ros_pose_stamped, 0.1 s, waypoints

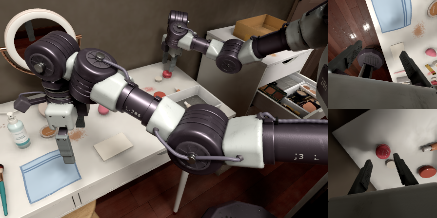R 542 -504 807, 9 -7 -99, -62 77 -11, 56. L 678 102 917, 0 0 -100, 24 -97 0, 104. Camera 434 435 1359, 8 -75 -65, -98 -18 9
right_pose: {position: {x: 0.5417, y: -0.5039, z: 0.8065}, orientation: {x: -0.332, y: 0.941, z: -0.050, w: 0.032}}
right_gripper: {position: 0.0558}
left_pose: {position: {x: 0.6776, y: 0.1025, z: 0.9175}, orientation: {x: -0.992, y: -0.123, z: 0.001, w: 0.002}}
left_gripper: {position: 0.1040}

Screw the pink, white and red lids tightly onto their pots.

right_pose: {position: {x: 0.5456, y: -0.4958, z: 0.8348}, orientation: {x: -0.548, y: 0.834, z: -0.063, w: 0.029}}
left_pose: {position: {x: 0.6774, y: 0.1035, z: 0.9169}, orientation: {x: -0.992, y: -0.123, z: 0.001, w: 0.002}}
